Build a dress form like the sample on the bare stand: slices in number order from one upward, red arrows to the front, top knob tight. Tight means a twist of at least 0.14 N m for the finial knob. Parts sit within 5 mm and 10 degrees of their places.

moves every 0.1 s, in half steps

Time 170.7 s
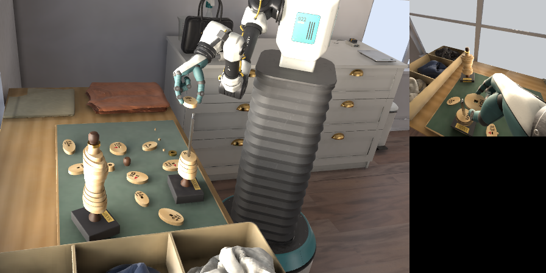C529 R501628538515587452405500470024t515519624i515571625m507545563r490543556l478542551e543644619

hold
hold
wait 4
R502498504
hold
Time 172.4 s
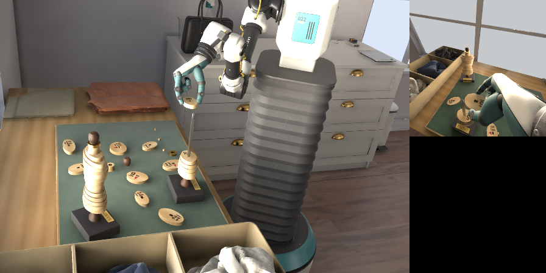C529 R501629537515586452404500471024t515519624i515571625m507545563r490543556l478542551e544644619

R521496455
R520496456
R513498469
R507500485
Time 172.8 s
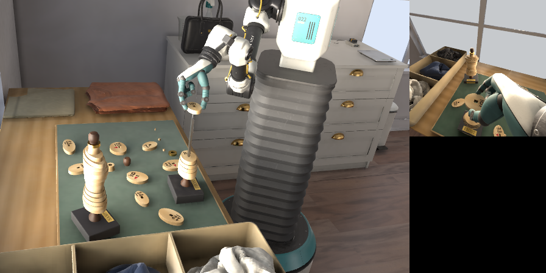C529 R504629529514587452404500472024t515519624i515571625m507545563r490543556l478542551e549641613

R504500495
R503500500
hold
hold
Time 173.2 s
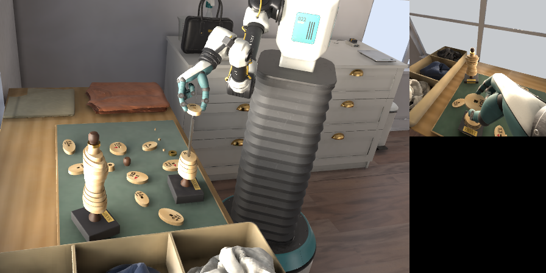C529 R504630528514586452404500472024t515519624i515571625m507545563r490543556l478542551e550641613

R503498503
R503500503
R503502503t502511498r500501500
R502502501
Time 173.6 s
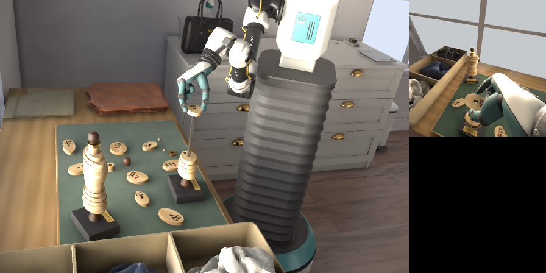C529 R504630528514586452404500472024t515519624i515571625m507545563r490543556l478542551e550641613

R502504501
R502504501
R503504503
R503504503
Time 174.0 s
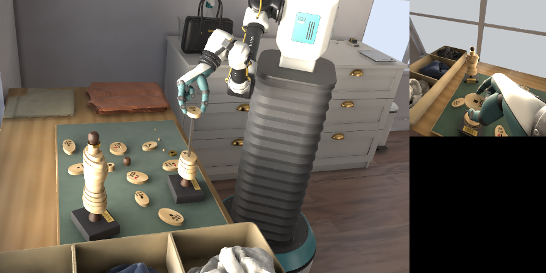C529 R504632528514586452404500472024t516519624i515571625m507545563r490543556l478542551e550641614

R503504503
R504506501
R504504501
hold
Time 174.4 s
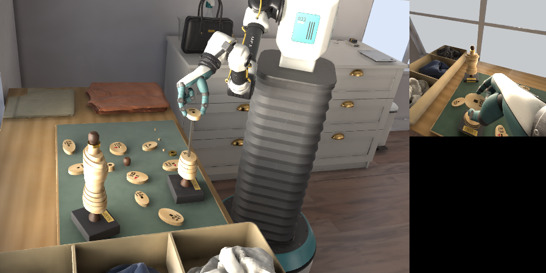C529 R504633528514586452404500472024t516519624i515571625m507545563r490543556l478542551e550642615

hold
hold
Rt500510498
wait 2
R503500503
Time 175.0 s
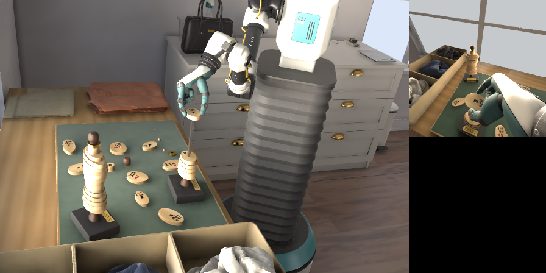C529 R504633528514586452404500472024t516519624i515571625m507545563r490543556l478542551e550642615

R503504503500498500500
R503508503
R503512503
R503520503
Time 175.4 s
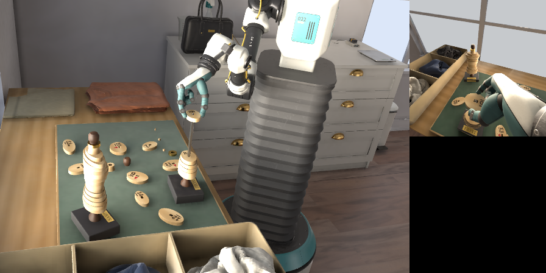C529 R504635528515586452404500471024t515519624i515571625m507545563r490543556l478542551e550643616

R503532503
R504552501t500512498i502487497
R504570501t500514498i502484496
R503584503t500517497i502481495
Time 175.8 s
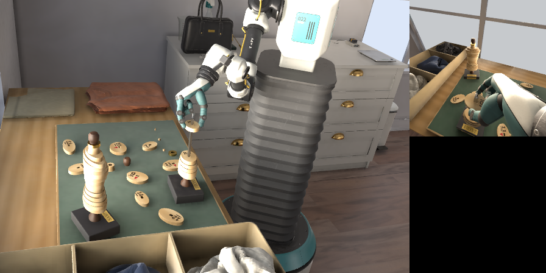C529 R504643528515587452404500471024t515519624i515571626m507545563r490543556l478542551e551647620

R503590503t501519496i503479494
R503586503t501522495i503477493
R503576503t501524494i504474492
R503552503
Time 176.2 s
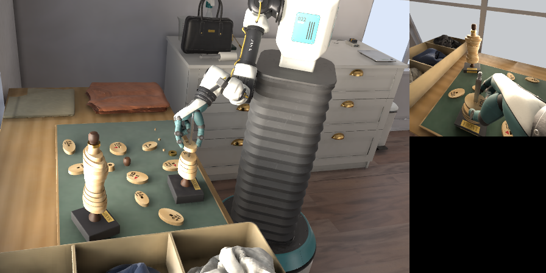C529 R504662528515586452404500471023t515520624i515571625m507545563r490543556l478542551e553651627

R503534503
R503516503
R504508501
hold
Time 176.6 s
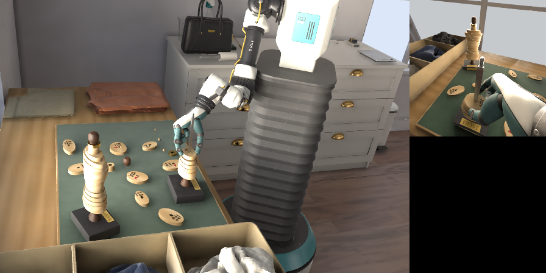C529 R504667528515586452404500471023t515520624i515571625m507545563r490543556l478542551e553652628

hold
hold
Rt501518496i502480494
Rt501506499i501493499
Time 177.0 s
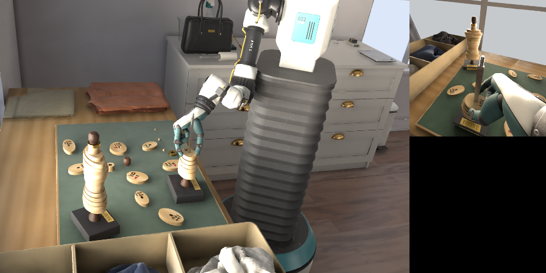C529 R504668528515586452404500471023t515520624i515571625m507545563r490543556l478542551e554652628

Rt500499500i500501500
Rt500497500i501503500
R502496501t500495500i500504500
R500494506t500483500i500517500m500499505r500498503l501498502
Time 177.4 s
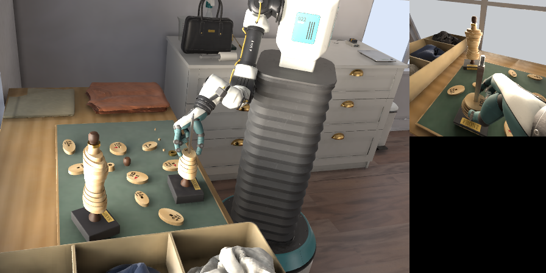C529 R504668528515586452404500471029t515516624i515575626m507545563r490543556l478542551e554652628

R491482529502506501500t500484500i500520499m500499506r500499503l501497503
R483472557502516501500i500514499m500500506r500498506l501498505
R471478586502528501500m499500506r500499503
R466500600500538500500t500499500m499499505r500500502l500500503
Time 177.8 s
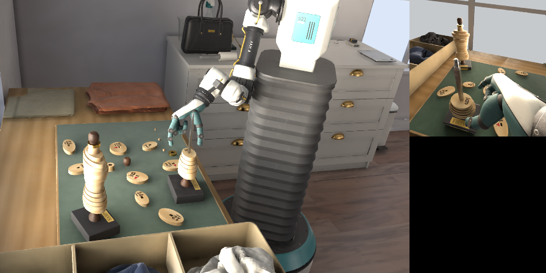C529 R500665540508587451401500483052t515501624i515592625m506544571r490541562l479539556e553655634

R459524605500544500500r500500502
R459542599502544501500m500500502l500500502
R453550597503546500500r500500502
R451552593503546500500r500500502l501500502
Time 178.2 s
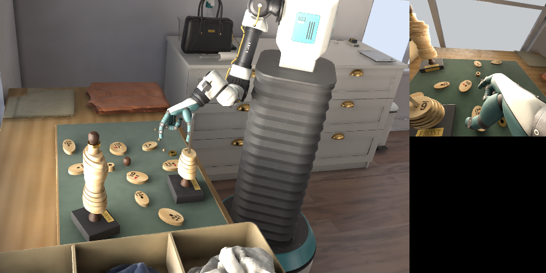C529 R493672558495587451400500510051t515502624i515592625m506544574r490541563l478539558e551659648

R445548590500546500500r500500502
R445548590500546500500
R447544594500548500500r500499501l500500501
R451542596502548501500r500499501
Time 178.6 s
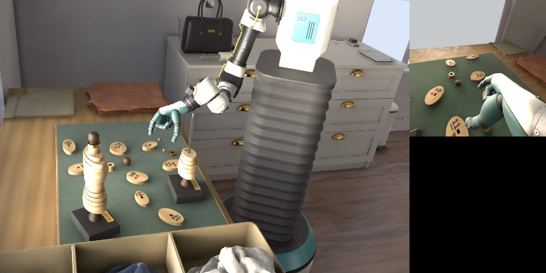C529 R480683579479587455410501544051t515502624i515592625m506544574r490541565l479539559e545660660

R456538594500548503500
R459536589499544502500
R471536570499532502500
R482532545500518500500
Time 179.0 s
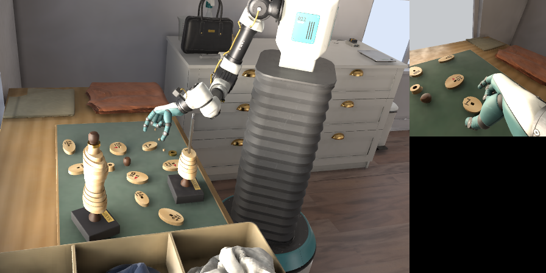C529 R473690595467586462424500565051t515502624i515592625m506544574r490540566l479539560e540659669

R494520522
R499506507
hold
hold
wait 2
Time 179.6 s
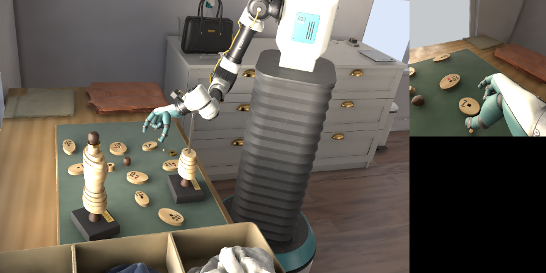C529 R472692597467587462425500567051t515502624i515592625m506544574r490540566l479539560e540659671

hold
R503496497
hold
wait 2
R497508492t501506500i500493500
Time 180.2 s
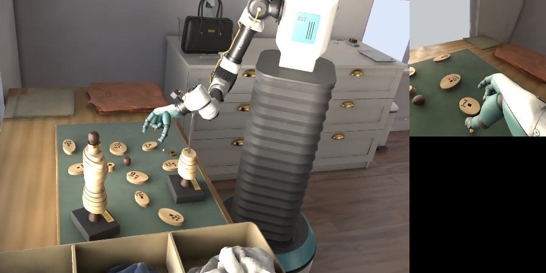C529 R473692597467587462425500566051t515502624i515592625m506544574r490540566l479539560e540659671

R493518483
R490528481t500506500i500493500
R493530486t500505500i500493500
R497526492t500505500i500494500
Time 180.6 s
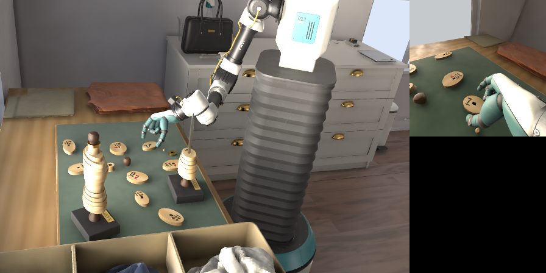C529 R471697594467587463425500566042t515508624i515585625m506544574r490540566l479539560e540659667

R501520496t500505500i500494500
R501512498t500504500i500495500
R501506498t500504500i500496500
Rt500504500i500496500
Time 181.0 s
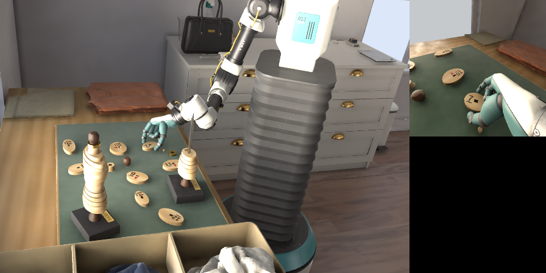C529 R470701593467587462425500566032t515513624i515577625m506544574r490540566l479539560e541659666

R502498501t500504500i500496500
Rt500504500i500496500
Rt500504500i500496500
Rt500499500i500501500
Rt501509499i501492499m500500499r500500499l500500499
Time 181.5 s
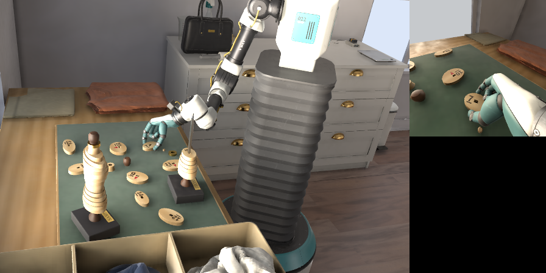C529 R470701593467587462425500566027t515517624i515574625m506544574r490540566l479539560e541659666

Rt501519496i502482496m500500497r500500497l501500497
Rt502526494i503475493
Rm500500497r500500497
Rt502525494i503475493m500500497r500500497l501500497
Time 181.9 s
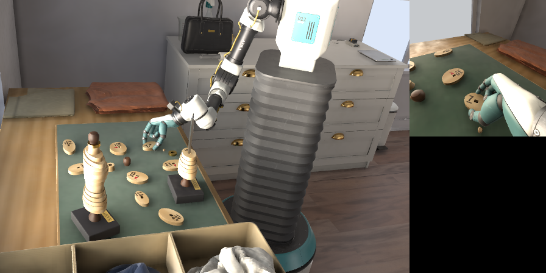C529 R470701593467587462425500566024t515519624i516572625m506544571r490540563l479539557e541659666

Rm500500497
Rm500500497r500500497
Rt503526494m500500497r500500497l500500498
hold
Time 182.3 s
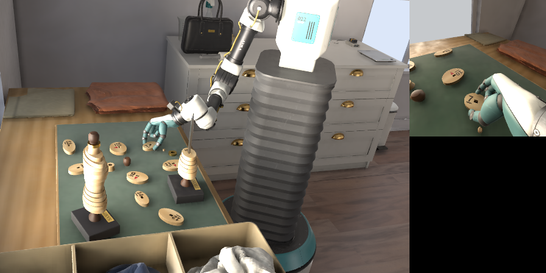C529 R470701593467587462425500566024t515519624i516572625m506544567r490540559l479539554e541659666

Rm500500497r500501497l500501498
hold
hold
R503480497t503526493m500501498r500501499l500501499
R507460492500496500500
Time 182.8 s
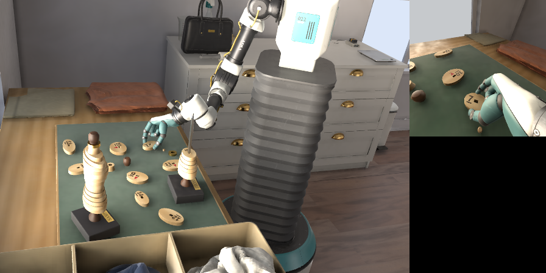C529 R470699593467587462425500566024t515519624i516572625m506545564r490541557l479540552e541659666

R514434478500488500500
R524418463500478500500r499501499l500501499
R537410439500472500500
R547410424500468500500
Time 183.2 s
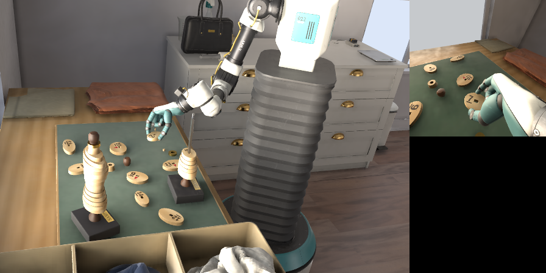C529 R475684584473587458416500555024t515520624i516572625m506545563r490542556l478542551e541659664

R548410417500466500500
R547406419500464500500
R543402423499464502500
R539396428499464502500
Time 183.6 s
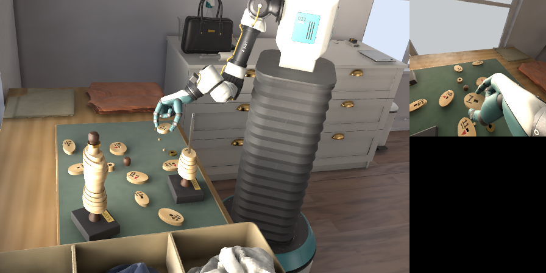C529 R484666568483587453406500533024t515520624i516572625m506545563r490542556l478542551e545659651

R534390434500464500500
R531386437500464500500
R531388437500462500500
R534392434500462500500
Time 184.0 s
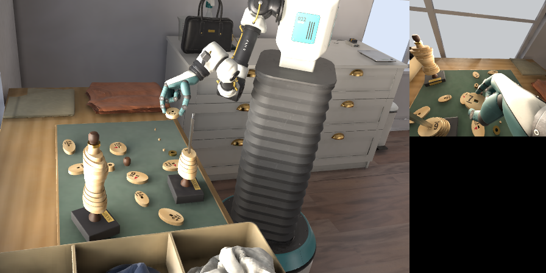C529 R489647557494587451401500512024t515520624i516572625m506545563r490542556l478542551e544654636

R539400425500462500500
R545410417500462500500
R552430410500462500500
R555448410497464500500
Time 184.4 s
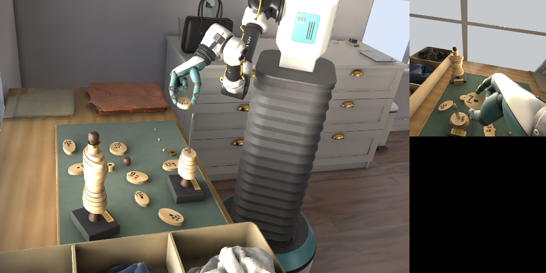C529 R498629538508587451401500483024t515520624i516572625m506545563r490542556l478542551e546644619

R546480426497472500500
R533502449497484500500
R518512476500494500500
hold
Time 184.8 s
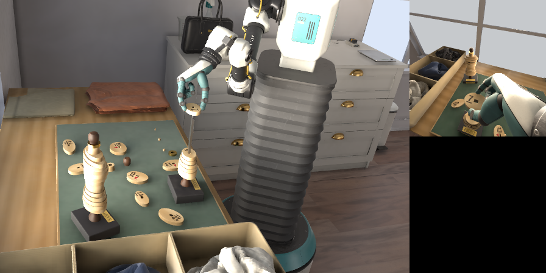C529 R504630528513587452404500473024t515520624i516572625m506545563r490542556l478542551e550640612

hold
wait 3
R503496503
Rt504525493r500501500
R502496504
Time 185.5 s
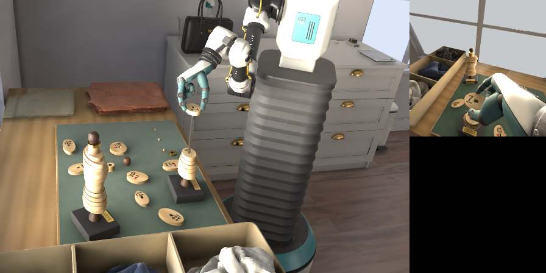C529 R503630528513587452404500473024t516520624i516572625m506545563r490542556l478542551e550640612

hold
R503496503
hold
R504496501500498500500
R506498500500496500500
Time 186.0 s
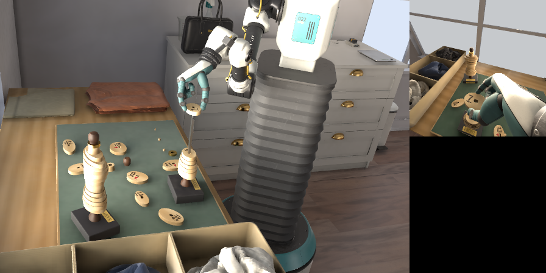C529 R504630529514587452404500473024t517520624i516572625m506545563r490543556l478542551e550640612

R506500500500496500500
hold
R504500501t501525494i502475492
R503502503
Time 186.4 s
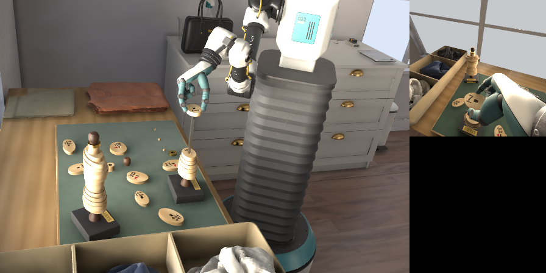C529 R504630528514587452404500471024t517520624i516572625m506545563r490543556l478542551e550641613

R503504503
R502502501
R502502501
R503504503
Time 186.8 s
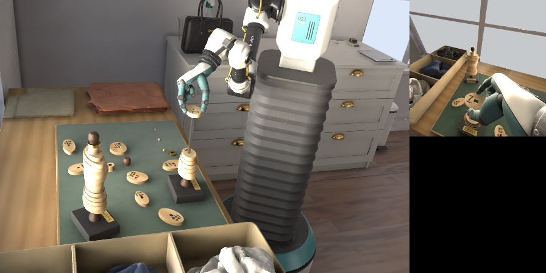C529 R504631528514587452404500471024t517519624i515572625m506545563r490543556l478542551e550641613

R503508503
R504510501500498500500t500526494
R504506501
R504500501
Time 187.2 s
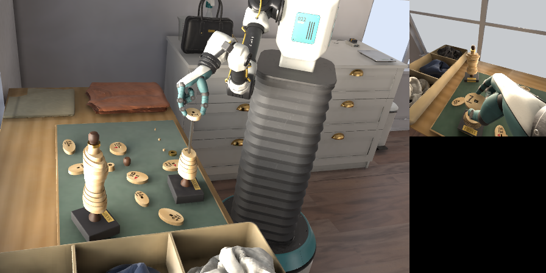C529 R504633528515587452404500470024t516519625i515572625m506545563r490543556l478542551e550642614

hold
hold
hold
hold
R503498500500498500500
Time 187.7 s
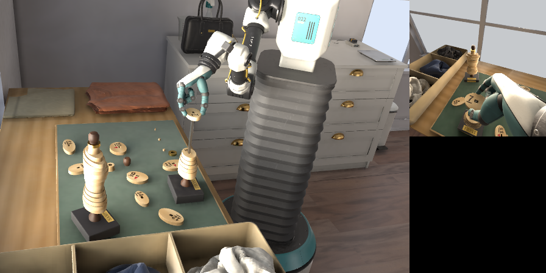C529 R504633528515587452404500470024t516519625i515572625m506545563r490543556l478542551e550642614

R503502500500494500500
R503508500t501526493
R503512503
R503520503
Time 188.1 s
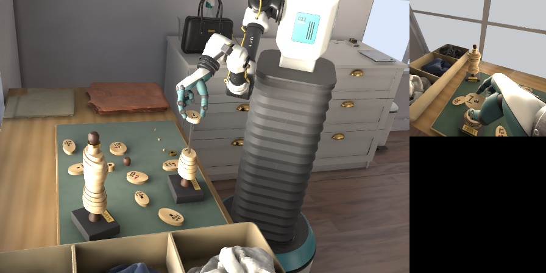C529 R504636528516587453405500468024t515519625i515572625m506545563r490543556l478542551e549643616

R503528503
R503546503
R502562501
R503578503
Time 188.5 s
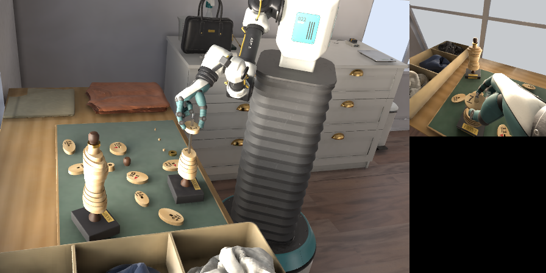C529 R504646528516587453405500468024t515520624i515572625m506545563r490543556l478542551e550646620

R503582503
R503576503
R503566500
R503546500
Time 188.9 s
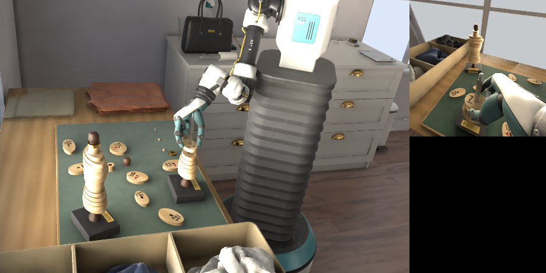C529 R504661528516587453405500468024t515520624i515572625m506545563r490543556l478542551e552651626

R503528503
R503514503
R503506503
hold
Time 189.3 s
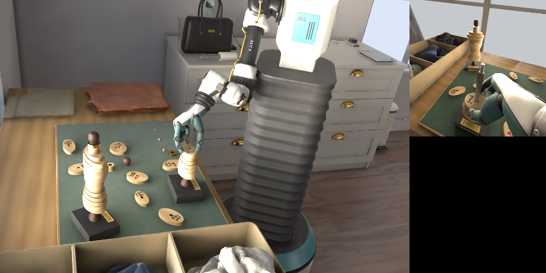C529 R504664528516587453405500468024t515520624i515572625m506545563r490543556l478542551e553652627

hold
Rt501519495i503481495
Rt500507499i501493499
Rt500499500i500501500
Rt500497500i499503500
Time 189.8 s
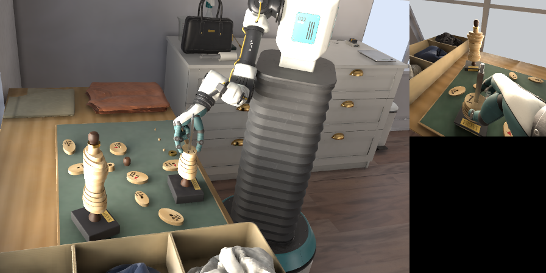C529 R504665528516587453405500468026t515519624i515573625m506545563r490543556l478542551e553652627

Rt500495500i500504500
R500494506t500483500i500517500m500499505r500500503l500499504
R491482529500506500500t500480500i500521500m500500506r500499504l500499503
R477470557497512500500t500485500i500516500m500500506r500498507l501498506
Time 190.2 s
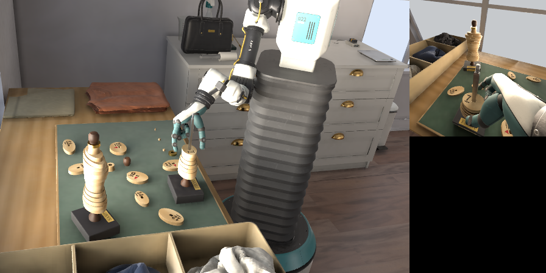C529 R504664530516587453405500469047t515504625i515589626m506544567r490542559l478541553e552652628

R461472585497522500500t500494500i500506500m500500506r500499504l500499503
R446484599497530500500t500499500m500499505r500501503l500500503
R430502596500536500500m500499504r500500502l500500502
R418518585500540500500r500500502
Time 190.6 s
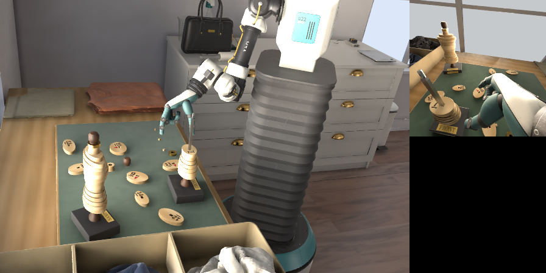C529 R492661550505586449400500490056t515498625i515595626m506544573r490541564l478540558e545656641

R412530574500540500500m500500501
R410536570500542500500r500499501l501500501
R408536569500544500500r500499501
R410536567502546501500
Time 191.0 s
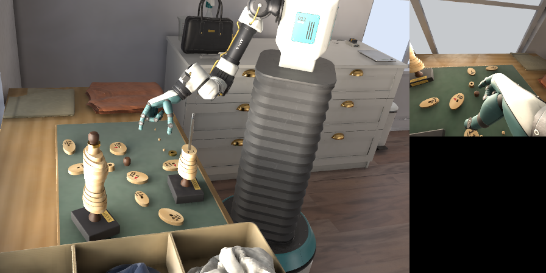C529 R473669564491586449402501519056t515498625i515595626m506544574r490540565l479540559e534655653

R408538566502548501500r500500501l500499501
R411540566502550501500r500500501
R414540563503550500500
R421538561503548500500
